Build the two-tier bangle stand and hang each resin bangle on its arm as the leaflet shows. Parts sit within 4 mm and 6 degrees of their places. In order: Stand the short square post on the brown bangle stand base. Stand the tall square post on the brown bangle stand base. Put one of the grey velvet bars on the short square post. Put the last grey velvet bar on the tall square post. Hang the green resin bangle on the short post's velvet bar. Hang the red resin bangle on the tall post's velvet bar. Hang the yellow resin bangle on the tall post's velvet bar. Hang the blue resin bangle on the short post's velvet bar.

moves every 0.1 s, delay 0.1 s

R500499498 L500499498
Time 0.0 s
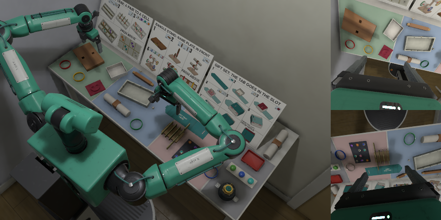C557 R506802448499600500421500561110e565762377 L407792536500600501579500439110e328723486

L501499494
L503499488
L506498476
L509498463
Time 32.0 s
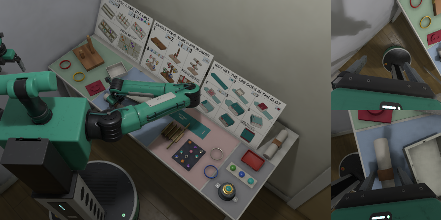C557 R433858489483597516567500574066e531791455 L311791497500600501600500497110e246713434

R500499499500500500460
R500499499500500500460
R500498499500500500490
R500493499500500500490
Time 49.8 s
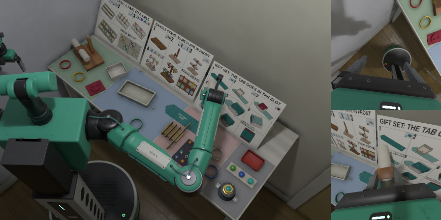C557 R558804467508578562599502485041e525770344 L311791497500600501600500497110e246713434

R452499533501494499500
R451500533501494500500
R452500532501494500500
R452500532501494500500e518500532
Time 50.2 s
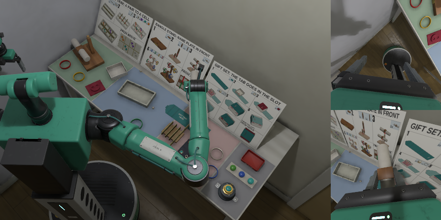C557 R538805482503578563600501494041e531768353 L311791497500600501600500497110e246713434

R453500532501494499500e519505537
R453499533501494499500
R453499533501494499500
R453500533501494500500
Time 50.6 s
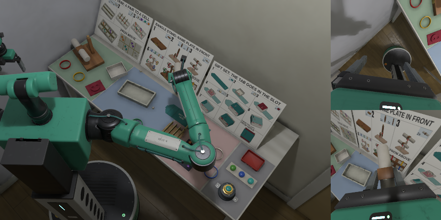C557 R519805496499577564600500502041e539768368 L311791497500600501600500497110e246713434

R452499533501494500500
R453499532501494499500
R453499532501494499500
R453500533501494499500
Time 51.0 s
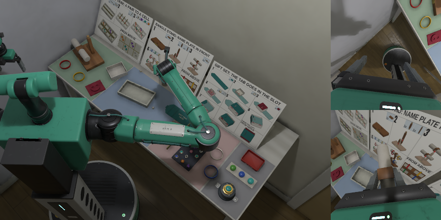C557 R500805511494577564599499511041e545771390 L311791497500600501600500497110e246713434

R453500533501494499500
R453499533501494500500
R453499532501494500500
R453499532501495499500e488507563
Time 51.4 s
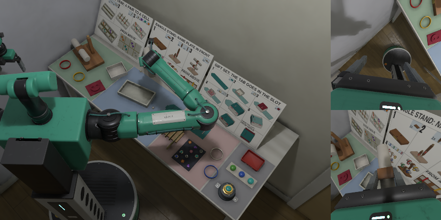C557 R480806526489576564598498519041e545775416 L311791497500600501600500497110e246713434

R453499533502495499500
R453499533502494499500
R453501532501494500500
R452500532501494500500
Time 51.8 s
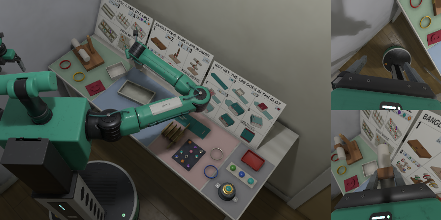C557 R461807540485576564596497527041e539778441 L311791497500600501600500497110e246713434

R452500531500494500500
R452501531500494500500e468503549
R453501531500494500500e467501545
R453501531500494500500e464502543
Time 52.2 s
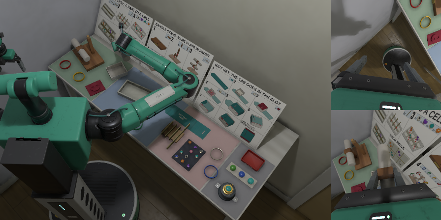C557 R441808554479576562594497535041e527781463 L311791497500600501600500497110e246713434

R452502531500494501500e464503539
R452502531500494501500
R453501530500494501500
R452501530500493501500
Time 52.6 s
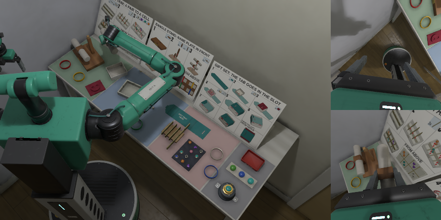C557 R421809568474576559590498543041e512782480 L311791497500600501600500497110e246713434

R453502531500493501500
R453502531500494500500
R454501531500494500500
R458503527500495501500
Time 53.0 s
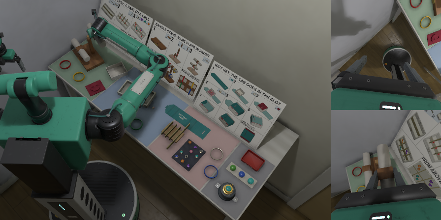C557 R400811581468577555586499552041e494783493 L311791497500600501600500497110e246713434

R467508522500496501500
R478511515501497501500
R490510508
R498507503
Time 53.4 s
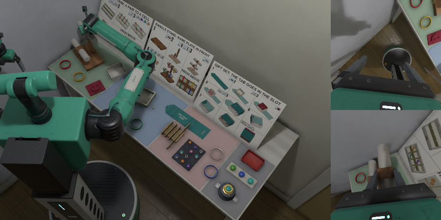C557 R387815590464577553583499557041e478784500 L311792497500600501600500497110e246713434

hold
hold
R501499498
hold
hold
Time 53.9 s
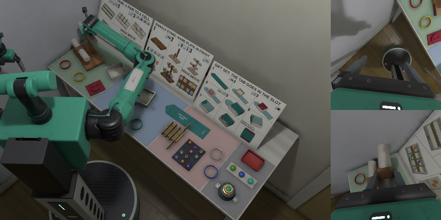C557 R387816590464577553583499556041e477785500 L311791497500600501600500497110e246713433

R501496497
R501495496500499501500
R501493495
R501495496
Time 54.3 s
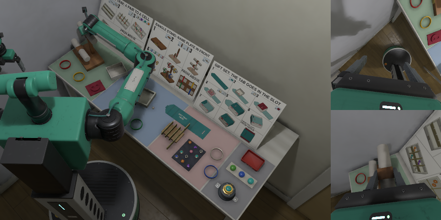C557 R387815590463576553582500557041e477785500 L311791497500600501600500497110e246713434

hold
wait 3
R501498498
R502499497
hold
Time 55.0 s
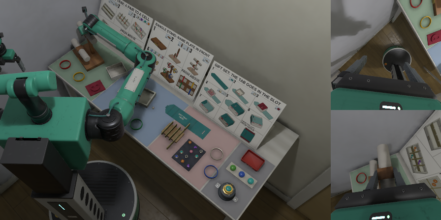C557 R387815589463576553582500557041e478785500 L311791497500600501600500497110e246713434

hold
hold
R501499499500500501500
R501501500
R501503500
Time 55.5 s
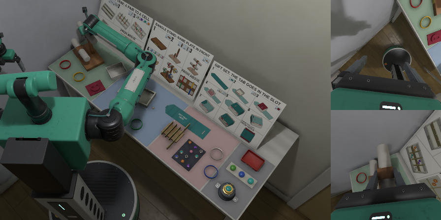C557 R387815589463576553582501557041e478785500 L311791497500600501600500497110e246713434

R500505500500501500500
R500507499
R500509499
R501509498
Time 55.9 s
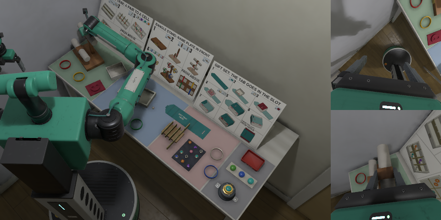C557 R387818589463576553583501556041e478786500 L311791497500600501600500497110e246713434

R501508498
R501505499
R501503499
hold
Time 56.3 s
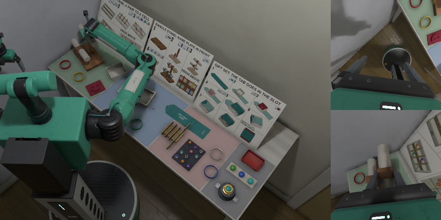C557 R387821589463576553583501556041e478788499 L311791497500600501600500497110e246713434

R501502499
hold
hold
R501502499499500500525
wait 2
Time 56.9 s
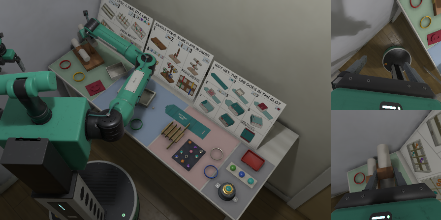C557 R387821589463576553583501556056e478788499 L311791497500600501600500497110e246713434

hold
R502495496
R505489493
R509480488
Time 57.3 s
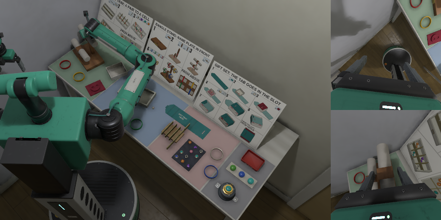C557 R387821589463577553583501556066e478788499 L311791497500600501600500497110e246713434

R514473481e520485494
R517473475500497501500e527488490
R520481470500493501500
R520493466500488502523
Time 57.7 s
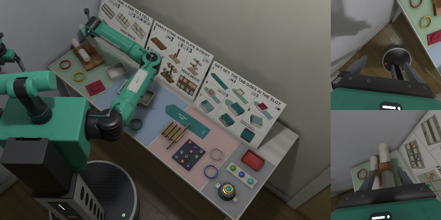C557 R392812582462576553582501558066e486783497 L311791497500600501600500497110e246713434

R520503463500484503500
R521511460499482503500
R521513459499481503500
R521513459500480503500
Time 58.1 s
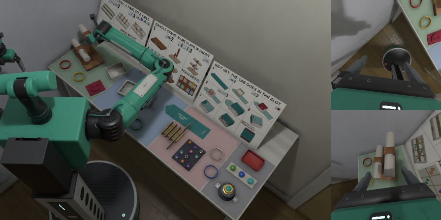C557 R400812567450575544569504573089e501787488 L311791497500600501600500497110e246713434

R521512459500480504500
R521512458499480504500
R521513458499480503500
R521513458499480503500
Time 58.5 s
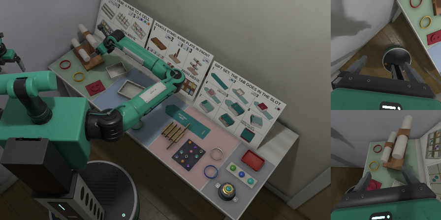C557 R408817551436572528546506589089e514793477 L311791497500600501600500497110e246713434

R521512458500480503500
R522512458500480503500
R522513458499480504500
R522513458499480504500
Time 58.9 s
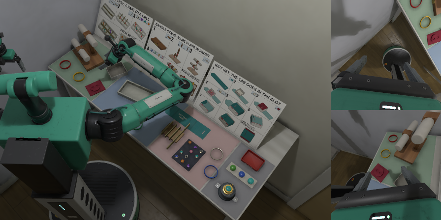C557 R417822534429569509519507598089e523797465 L311791497500600501600500497110e246713434

R523513458499480503500
R523512458500480503500
R523512458500480503500e512501479
R523512458499480503500e511499481
